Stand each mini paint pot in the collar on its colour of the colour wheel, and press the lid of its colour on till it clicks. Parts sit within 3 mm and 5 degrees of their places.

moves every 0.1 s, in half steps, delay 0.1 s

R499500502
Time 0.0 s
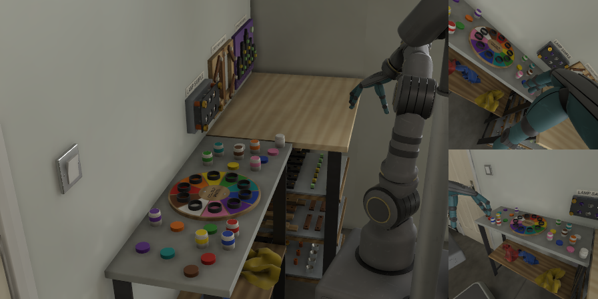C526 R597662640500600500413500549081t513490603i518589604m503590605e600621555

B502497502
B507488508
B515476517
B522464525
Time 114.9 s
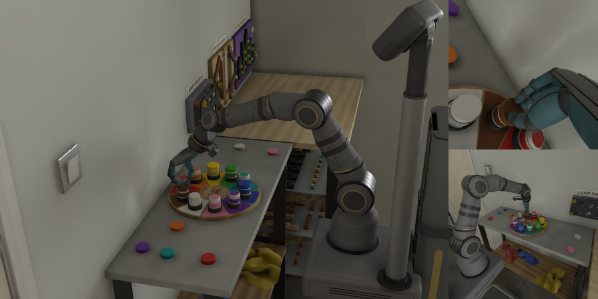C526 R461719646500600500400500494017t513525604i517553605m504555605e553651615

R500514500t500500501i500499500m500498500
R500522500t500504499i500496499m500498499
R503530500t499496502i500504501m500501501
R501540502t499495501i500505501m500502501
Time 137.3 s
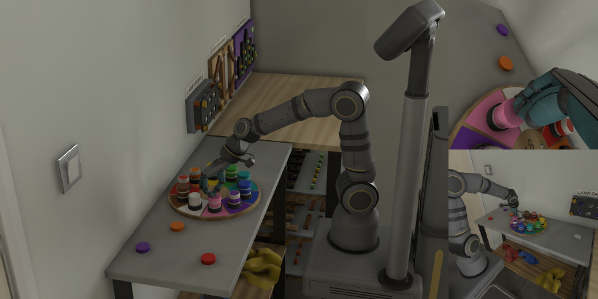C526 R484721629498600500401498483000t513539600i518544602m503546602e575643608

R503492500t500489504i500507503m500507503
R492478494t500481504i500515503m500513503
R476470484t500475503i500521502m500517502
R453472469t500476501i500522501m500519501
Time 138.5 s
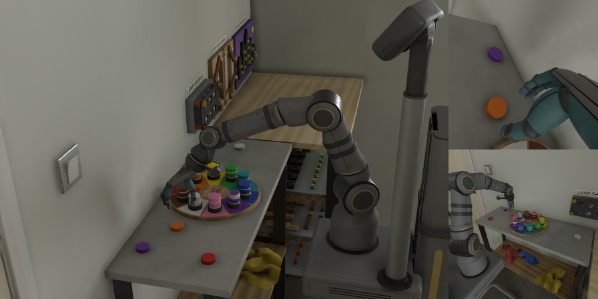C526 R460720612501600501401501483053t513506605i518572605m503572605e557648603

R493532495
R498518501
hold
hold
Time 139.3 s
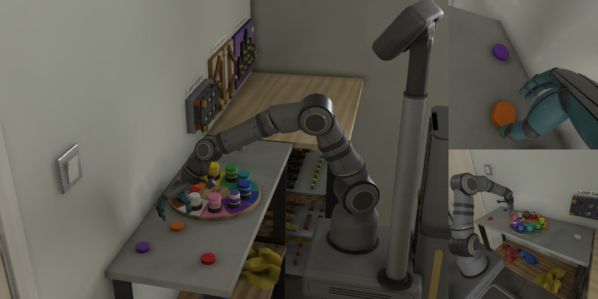C526 R457728610500600501401500483053t513506605i518572605m503572605e553650603

R501544502
R501530502
R500516503t500502500i500497500m500497500
Rt500508500i500491500m500492500
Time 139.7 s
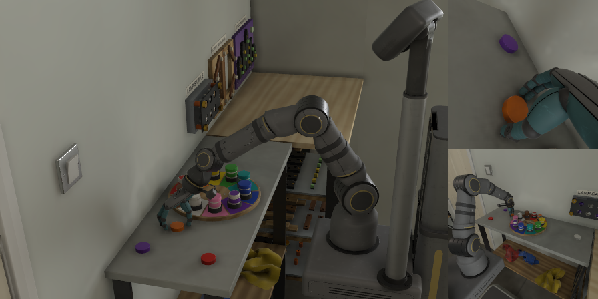C526 R458735610500600501401500483053t513506605i518572605m503572605e551651603

R500504500t500511500i500488500m500488500
Rt500511500i500489500m500488500
R501502502t500509500i500495500m500495500
R500488503t500500499i500499500
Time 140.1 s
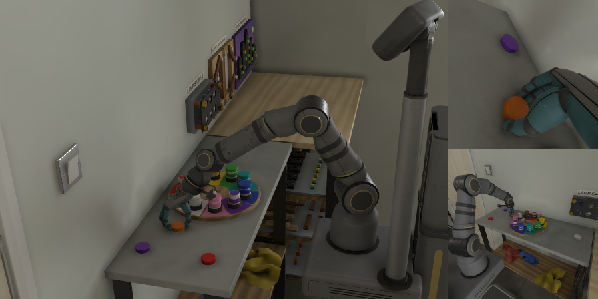C526 R458735610500600500401500483036t513513605i518561605m503562605e551651604

R500472503t501515497i500490498m500496499
R502446512498502501500t503530490i499480493m500490496
R505428525498504501500t504540483i499473489m500486494
R509424555500508500500t503533488i499478492m501489496
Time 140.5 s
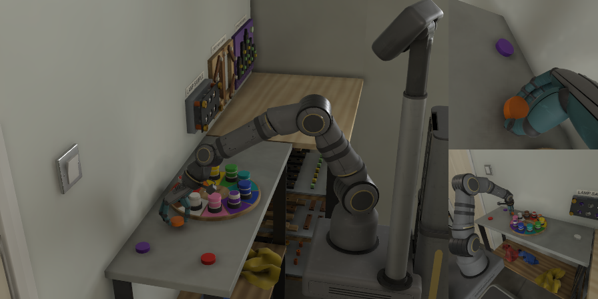C526 R458729611500600500401500484032t513516604i518560605m503561605e552650603

R515432584500512500500t502527492i499482495m501492498
R518452610500516500500t502525493i499483495
R521468623500518500500t502523494i499485496m500493498
R521486626500518500500t502520495i499487496m500493498
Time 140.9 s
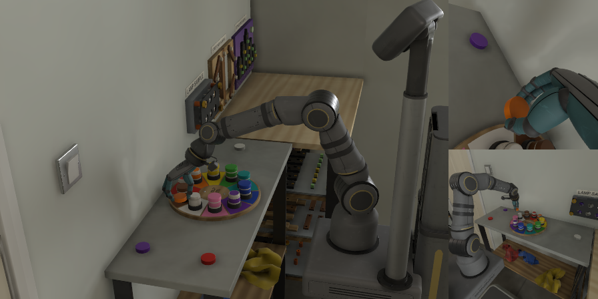C526 R460718626500600500400500491032t512516604i518560605m503561605e557648606

R522494627500518500500t502517496i499488497m500494498
R523500629500518500500t502516496i500489497
R522500627500518500500t502517496i500488497
R521502626500518500500e473518530
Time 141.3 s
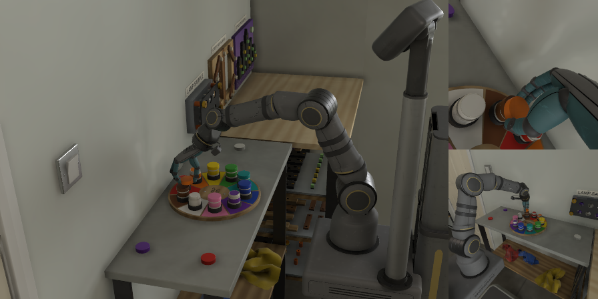C526 R464717648500600500400500502033t513515604i518560605m503561605e555649611

R521504620502518499500t502524494i499484496m501492498
R518506604502514499500
R515508584500512500500t502528491i499482494m501491497
R510512556500508500500t503530490i499480493m500490497
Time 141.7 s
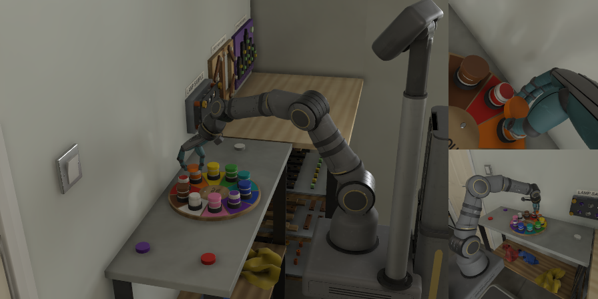C526 R468718668500600500401500512032t513516604i518560605m504561605e551652616

R505516532t502524494i499484496m500492498
R501512514t502521495i500486496m500493498
hold
Rt501519495i500487496m500494498
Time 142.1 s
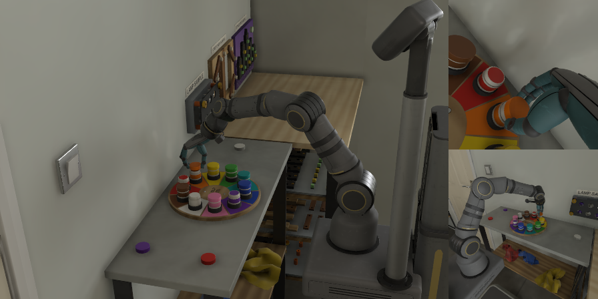C526 R469720674500600500401500514032t513516604i518560605m503561605e549654619

Rt501518496i499488497
Ri499489497m500495498
Rt502519496i499488497m501494498
hold
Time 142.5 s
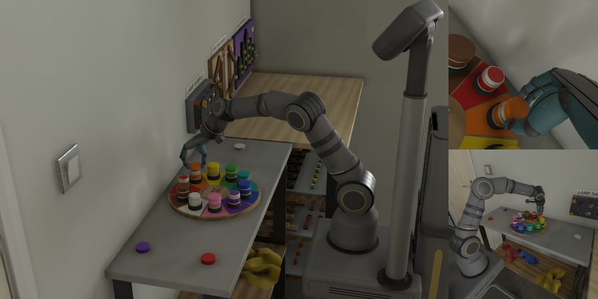C526 R469720674500600500401500514032t512515604i518560605m503561605e549654620

Rt502522494i499486496
R499500498500500503500m500493498
R497502497t502523494
Ri499485496
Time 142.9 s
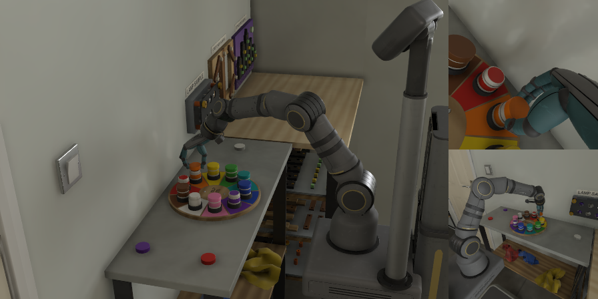C526 R469720674499600500401499514032t513516604i518560605m503561605e549654619

R499506498t502523494
R500508500
R500512500
R500512500
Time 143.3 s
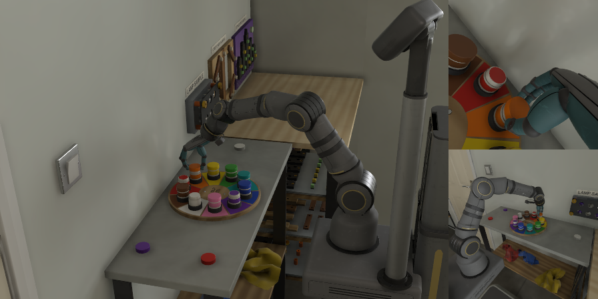C526 R468721673499600500401499514032t513516604i517560605m503561605e549654620

R500510500t501512498i500492498m500496499
Rt500499500i500499500m500499500
Ri500501500m500501500
Rt500499500i500502500m500502500
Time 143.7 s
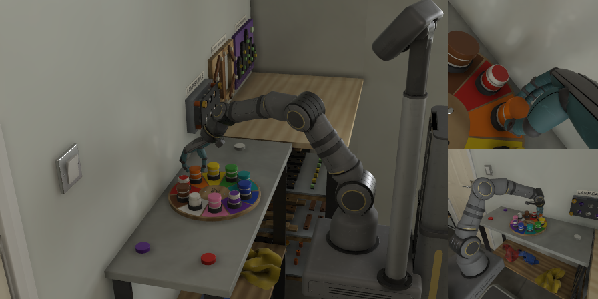C526 R468723673499600500401499514035t512514604i517560605m503561605e549654620

Rt500499500i500502500m500503500
Rt500498500i500503500m500503500
Rt500494500i500507500m500506500
Rt500496500
hold
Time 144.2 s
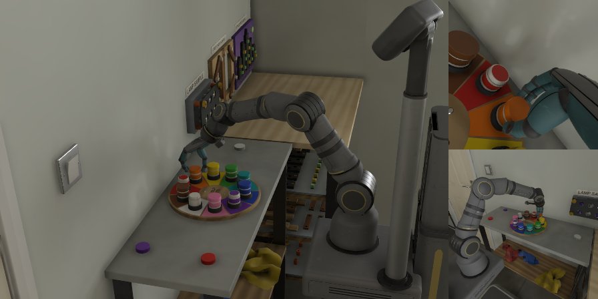C526 R468723673499600500401499514044t512510604i517566605m503567605e549654620

Rm501502500
R501490502
R501474502
R501468502t500507500i500494500m500495500
